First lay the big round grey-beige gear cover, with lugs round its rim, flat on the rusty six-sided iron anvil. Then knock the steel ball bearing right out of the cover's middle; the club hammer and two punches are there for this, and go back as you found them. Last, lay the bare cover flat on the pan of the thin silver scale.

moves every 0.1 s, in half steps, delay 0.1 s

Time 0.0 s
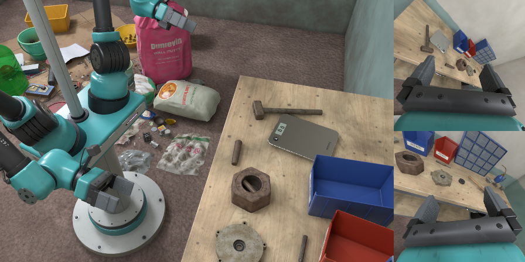C549 R445698369592520467484442420094 L486670521584521450472437428094

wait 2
L501500496
L503500491499502502500
L506500485499504504500
L510500480500504506500
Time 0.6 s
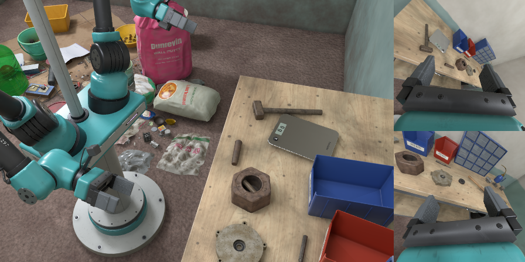C549 R445698369592520467484442420094 L486670520583521449472436428094

L512500474500504506500
L514500469497506508500
L516502463497506509500
L519502456498508510500
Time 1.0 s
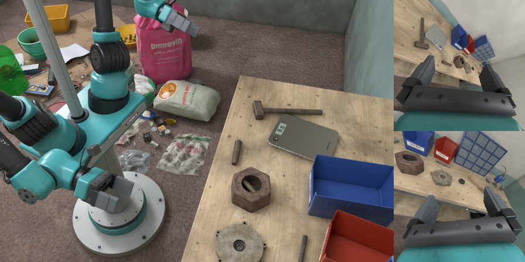C549 R445698369592520467484442420094 L489670514580525446473434430094

L522504451498508510500
L524504447496508511500
L524506441495510513500
L525506437494512515500
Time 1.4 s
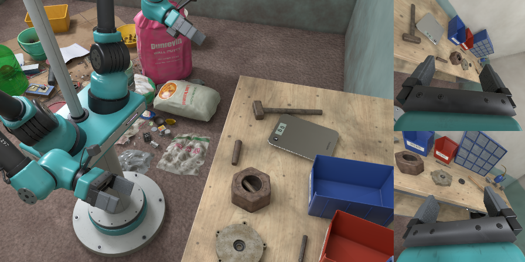C549 R445698369592520467484442420094 L494671503574530440475430433094

L527508433494512517500
L530512430494512517500
L531514426494512517500
L531516422492512516500
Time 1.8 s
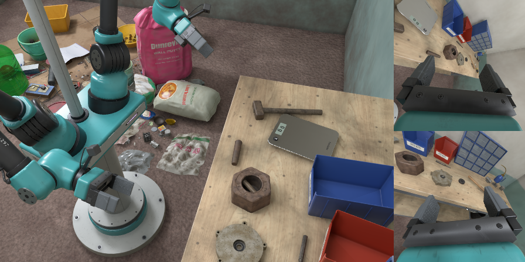C549 R445698369592520467484442420094 L500673488565536433478424438094

L533516423490512515500
L534518421489512517500
L534522419489512517500
L532524418489512517500
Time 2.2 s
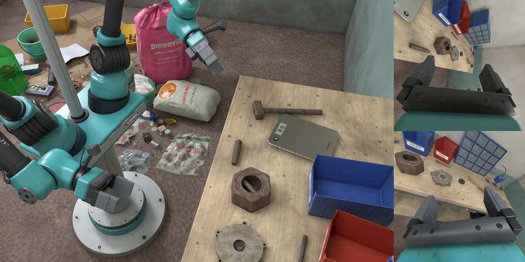C549 R445698369592520467484442420094 L507677471554538425483418446094

L534524419487512517500
L535526421487512517500
L534530425487512517500
L532530424486510516500
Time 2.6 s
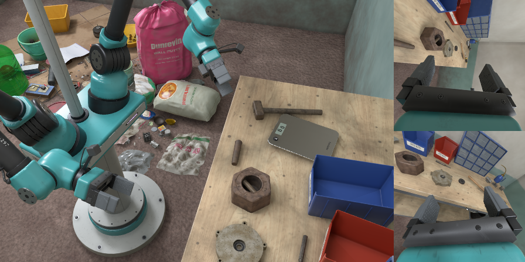C549 R445698369592520467484442420094 L515683453541538417490411455094

L533532427486510514500
L532534431486510514500
L531536435484508513500
L529536438484508513500
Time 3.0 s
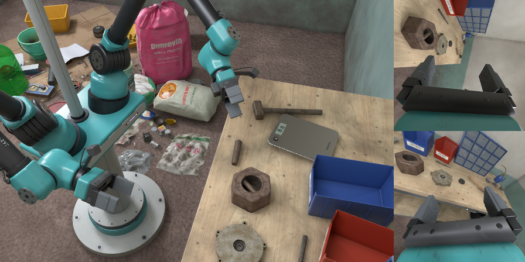C549 R445698369592520467484442420094 L522690437531533411497406465094

L529536445487508512500
L526534448487508512500
L524534451486506510500
L522534457486504510500
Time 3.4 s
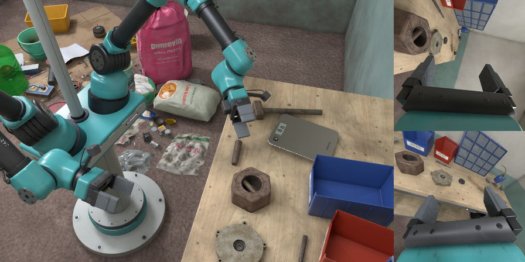C549 R445698369592520467484442420094 L528698425523526406504403475094

L521532461488504508500
L518530464488504508500
L516528469491504507500
L513526475492504505500
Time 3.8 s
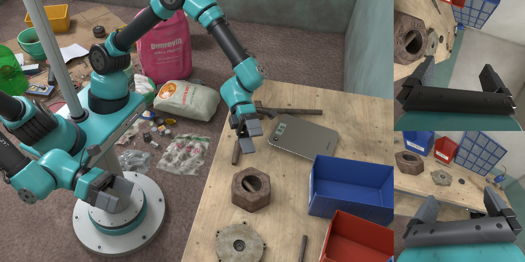C549 R445698369592520467484442420094 L532705417518518403510402483094

L510520478492504505500
L511518483492502504500
L509516486495500502500
L506510489497500503500
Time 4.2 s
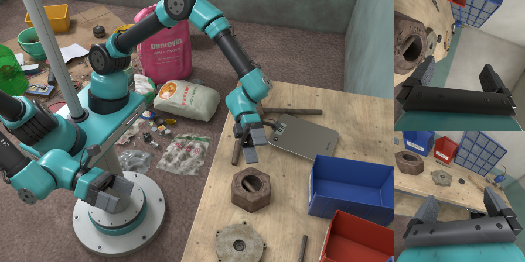C549 R445698369592520467484442420094 L535709412516514402513402488094

L503506492
hold
hold
hold
R523504500504494500467
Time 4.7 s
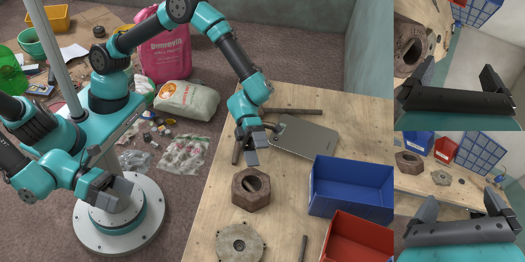C549 R445698369592520467484442420094 L536710411515513402514402489094

R549506501509488499500
R572510501515484501500
R585512501518480502500
R596514499520478503500
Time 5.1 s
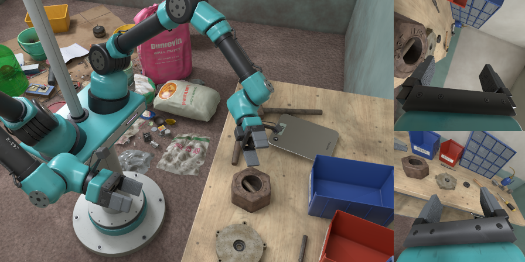C549 R454699369595522476490447416075 L535710411516513402514402489094

R600514501520478503500
R602514501521478508500
R600514501521478512500
R600514501520480514500
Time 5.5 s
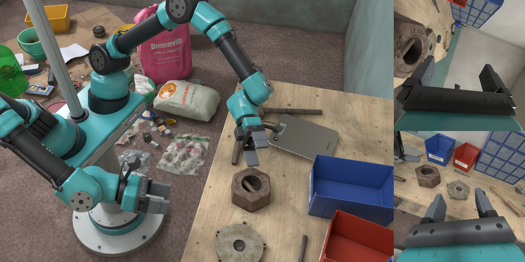C549 R476702370596527496507461408061 L535710411516513402514402489094

R600514501520484516500
R598516500518486520500
R596516499518488521500
R592522500515490523500 L500502500
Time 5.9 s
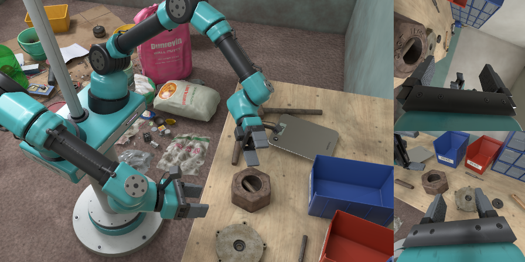C549 R497706370591538514524477406061 L536710411516513402514402489094

R585530500514494526500
R566548501510498529500
R546566502507502528500
R528584500505506527500
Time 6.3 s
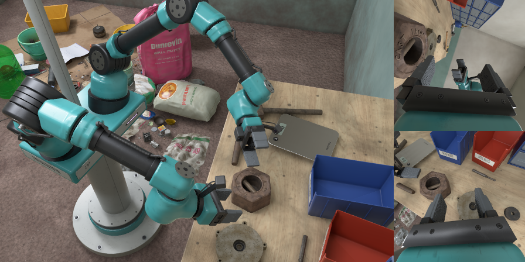C549 R515713370581554524533492406061 L536710411516513402514402489094

R516592502501510526500
R510580502499510521500
R506560502498510516500
R503532499
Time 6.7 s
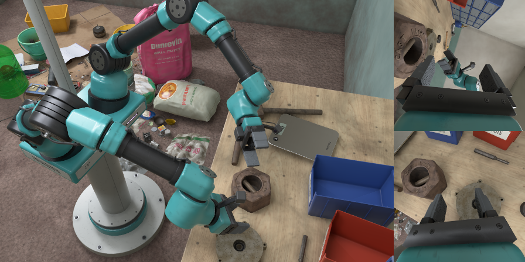C549 R520731370571568521528500404061 L536710411516513402514402489094

R500510500
hold
hold
R501518498
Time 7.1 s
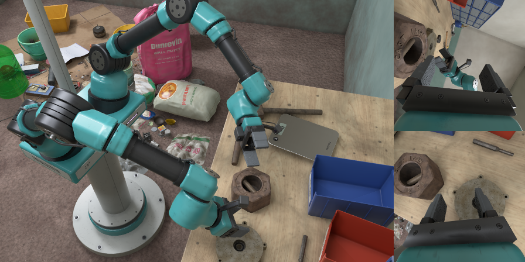C549 R520735370568571518526500403061 L536710411516513402514402489094

R500534496499500502500
R500546496
R500548496
R500544496
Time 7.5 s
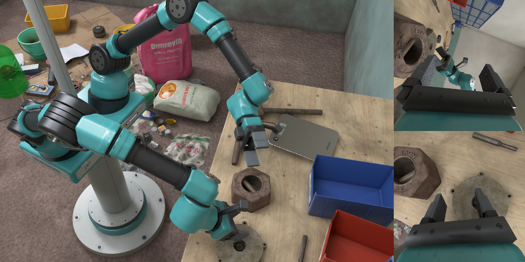C549 R520741370568571518526500403061 L535710411516513402514402489094

R501532498
R500522500
R500516500
hold
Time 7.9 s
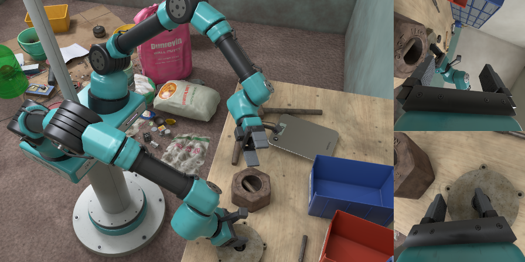C549 R520748369568571518526500403061 L536710411516513402514402489094

R500510500501500503460
R500510500501500503460
R499510502501500503460
R499510502504500501460
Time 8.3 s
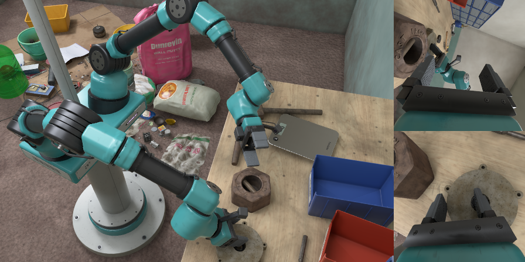C549 R520749369568571517526499403053 L535710411516513402514402489094

R499510502504500501490
R499510502504500501490
R499510502504500501490
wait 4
R499498502 L500500500498502499460
